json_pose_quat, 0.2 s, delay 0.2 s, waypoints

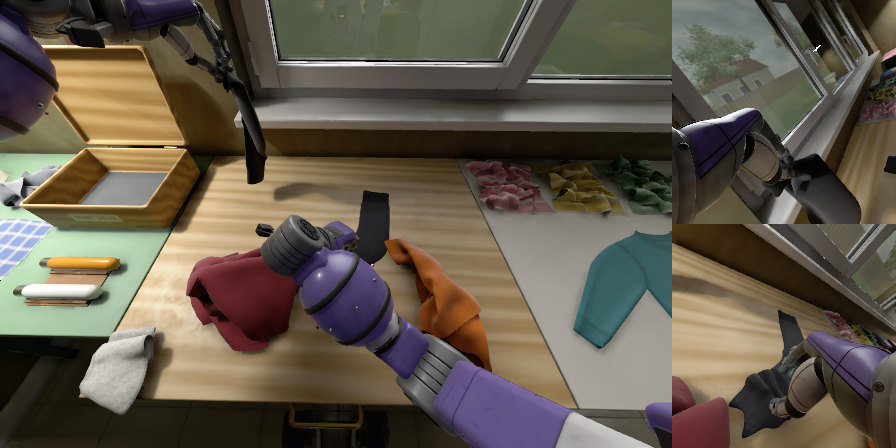R 434 6 822, 2 -2 -100, 78 -62 3, 40, tips 15 19 124, 21 74 126, 4 74 125, -12 75 122. L 652 207 1141, 37 -38 -85, -60 60 -53, 2, tips 14 -32 125, 20 -48 125, 4 -50 126, -13 -47 121. Base. Head 0 53. Camera 165 0 1293, 61 0 -80, 0 -100 0
{"right": {"position": [0.434, 0.006, 0.822], "rotation": [0.013, 0.901, 0.433, 0.007], "gripper": 0.040, "thumb": [0.015, 0.019, 0.124], "index": [0.021, 0.074, 0.126], "middle": [0.004, 0.074, 0.125], "ring": [-0.012, 0.075, 0.122]}, "left": {"position": [0.652, 0.207, 1.141], "rotation": [0.105, -0.366, 0.889, -0.255], "gripper": 0.002, "thumb": [0.014, -0.032, 0.125], "index": [0.020, -0.048, 0.125], "middle": [0.004, -0.050, 0.126], "ring": [-0.013, -0.047, 0.121]}, "base": [0.000, 0.000, 0.000], "head": [0.000, 0.919]}

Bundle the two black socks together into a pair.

{"right": {"position": [0.434, -0.034, 0.872], "rotation": [0.033, 0.855, 0.517, 0.020], "middle": [0.004, 0.074, 0.126], "ring": [-0.012, 0.075, 0.121]}, "left": {"position": [0.652, 0.206, 1.140], "rotation": [0.102, -0.367, 0.889, -0.254], "gripper": 0.000, "thumb": [0.016, -0.053, 0.118], "index": [0.020, -0.038, 0.121], "middle": [0.004, -0.045, 0.123], "ring": [-0.013, -0.048, 0.121]}, "base": [0.001, 0.000, 0.000], "head": [0.000, 0.909]}
